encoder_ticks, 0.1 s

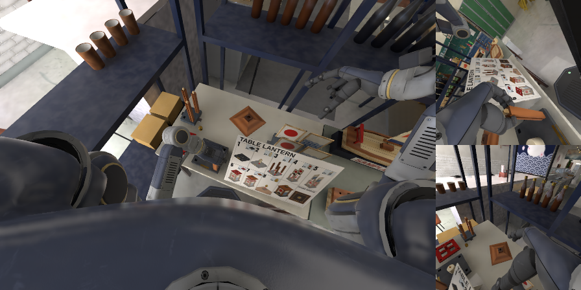R joints 68 53 -43 112 80 -98 24, 423 -243 460, -9 49 -87, 99 17 0, 96, tips 15 -12 123, 24 105 124, 6 106 125, -10 40 67, -22 39 60. L joints 17 -16 -25 118 32 -96 -96, 274 43 194, 22 -6 -97, 24 97 -1, 17, tips 15 -30 125, 24 -61 126, 6 -63 125, -10 -42 57, -22 -41 52. Torso joints 749. Base. Head 8 67. Camera 90 6 806, 38 5 -92, 14 -99 0
2823,2647,1564,3321,2961,929,2317,96,15,-12,123,24,105,124,6,106,125,-10,40,67,-22,39,60,2245,1871,1759,3396,2416,958,957,17,15,-30,125,24,-61,126,6,-63,125,-10,-42,57,-22,-41,52,749,0,0,2048,2137,2811

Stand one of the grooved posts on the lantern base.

2823,2647,1564,3321,2962,929,2318,96,15,-12,123,24,105,124,5,106,125,-10,40,66,-21,39,60,2245,1871,1759,3398,2416,957,958,21,15,-28,125,24,-64,126,6,-66,125,-10,-42,57,-21,-41,52,749,0,0,2048,2137,2811
